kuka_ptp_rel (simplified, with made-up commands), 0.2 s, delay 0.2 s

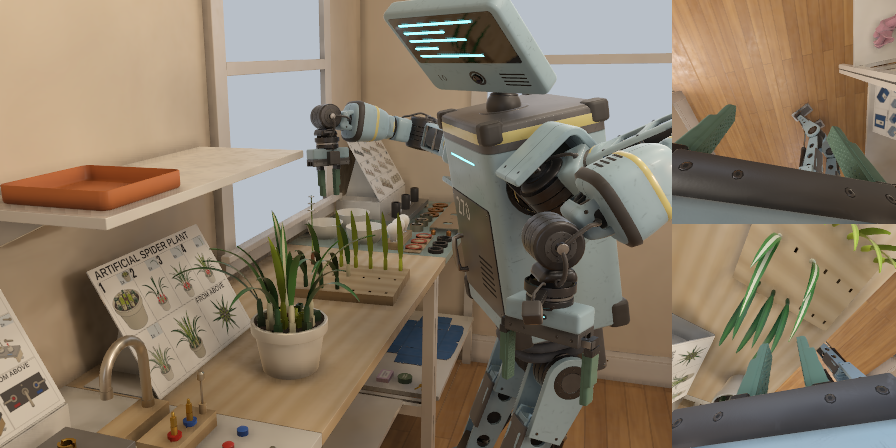R joints 111 87 -88 106 -80 101 88, 350 -492 312, -2 11 -99, -93 -37 -2, 31. L joints 56 133 -73 136 97 -57 45, 137 523 227, -1 2 -100, 63 -78 -2, 110. Torso joints 504. Base. Camera 517 1375 686, -9 -97 -24, -99 10 -2

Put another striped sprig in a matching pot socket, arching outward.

R: PTP_REL {A1 -2.60, A2 -0.69, A3 -0.62, A4 -7.44, A5 -1.60, A6 -3.94, A7 8.47}
L: PTP_REL {A1 0.00, A2 -0.04, A3 -0.03, A4 -0.07, A5 0.01, A6 0.00, A7 -0.05}
